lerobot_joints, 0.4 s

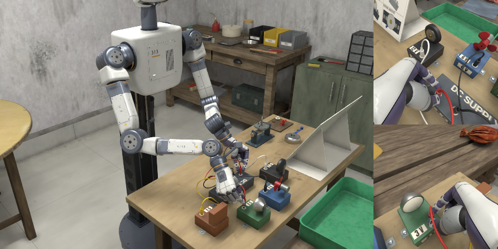R joints 29 9 -36 76 -13 -64 105, 685 -114 83, 44 37 -82, 59 -81 -4, 1, tips 14 34 125, 17 57 126, 7 44 67, -10 42 59, -22 40 54. L joints 14 11 -43 99 -20 -80 120, 543 58 75, 46 -42 -79, -49 -86 17, 0, tips 8 -36 124, 17 -55 125, 7 -44 63, -10 -43 56, -22 -42 51. Torso joints 833. Base. Camera 1298 -981 937, -64 62 -46, 70 72 -2
{"right_j1.pos": 29.3, "right_j2.pos": 9.3, "right_j3.pos": -35.8, "right_j4.pos": 75.7, "right_j5.pos": -12.8, "right_j6.pos": -63.8, "right_j7.pos": 105.2, "right_grip.pos": 1, "right_thumb_x.pos": 13.8, "right_thumb_y.pos": 34.4, "right_thumb_z.pos": 124.8, "right_index_x.pos": 16.7, "right_index_y.pos": 56.7, "right_index_z.pos": 126.0, "right_middle_x.pos": 6.8, "right_middle_y.pos": 44.4, "right_middle_z.pos": 66.9, "right_ring_x.pos": -9.9, "right_ring_y.pos": 41.6, "right_ring_z.pos": 58.8, "right_little_x.pos": -21.6, "right_little_y.pos": 40.3, "right_little_z.pos": 53.9, "left_j1.pos": 13.9, "left_j2.pos": 10.8, "left_j3.pos": -43.3, "left_j4.pos": 99.4, "left_j5.pos": -19.6, "left_j6.pos": -79.8, "left_j7.pos": 120.3, "left_grip.pos": 0, "left_thumb_x.pos": 7.6, "left_thumb_y.pos": -35.5, "left_thumb_z.pos": 123.6, "left_index_x.pos": 17.2, "left_index_y.pos": -54.9, "left_index_z.pos": 125.5, "left_middle_x.pos": 6.8, "left_middle_y.pos": -44.5, "left_middle_z.pos": 63.1, "left_ring_x.pos": -10.3, "left_ring_y.pos": -43.0, "left_ring_z.pos": 56.4, "left_little_x.pos": -22.1, "left_little_y.pos": -41.7, "left_little_z.pos": 51.3, "t1.pos": 832.7, "forward.pos": 0.0, "left.pos": 0.0, "turn_left.pos": 0.0}

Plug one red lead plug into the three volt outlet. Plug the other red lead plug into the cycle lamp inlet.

{"right_j1.pos": 29.1, "right_j2.pos": 9.0, "right_j3.pos": -36.1, "right_j4.pos": 74.5, "right_j5.pos": -14.1, "right_j6.pos": -62.9, "right_j7.pos": 105.8, "right_grip.pos": 0, "right_thumb_x.pos": 15.8, "right_thumb_y.pos": 41.5, "right_thumb_z.pos": 122.8, "right_index_x.pos": 17.6, "right_index_y.pos": 49.8, "right_index_z.pos": 123.9, "right_middle_x.pos": 6.8, "right_middle_y.pos": 44.4, "right_middle_z.pos": 67.0, "right_ring_x.pos": -10.0, "right_ring_y.pos": 41.6, "right_ring_z.pos": 58.6, "right_little_x.pos": -21.2, "right_little_y.pos": 40.3, "right_little_z.pos": 54.2, "left_j1.pos": 13.9, "left_j2.pos": 10.8, "left_j3.pos": -43.3, "left_j4.pos": 99.2, "left_j5.pos": -19.7, "left_j6.pos": -79.7, "left_j7.pos": 120.4, "left_grip.pos": 0, "left_thumb_x.pos": 10.4, "left_thumb_y.pos": -46.6, "left_thumb_z.pos": 120.6, "left_index_x.pos": 18.5, "left_index_y.pos": -44.0, "left_index_z.pos": 121.4, "left_middle_x.pos": 6.8, "left_middle_y.pos": -44.5, "left_middle_z.pos": 63.0, "left_ring_x.pos": -10.4, "left_ring_y.pos": -43.2, "left_ring_z.pos": 56.0, "left_little_x.pos": -21.7, "left_little_y.pos": -41.7, "left_little_z.pos": 51.3, "t1.pos": 832.6, "forward.pos": 0.0, "left.pos": -0.1, "turn_left.pos": 0.0}
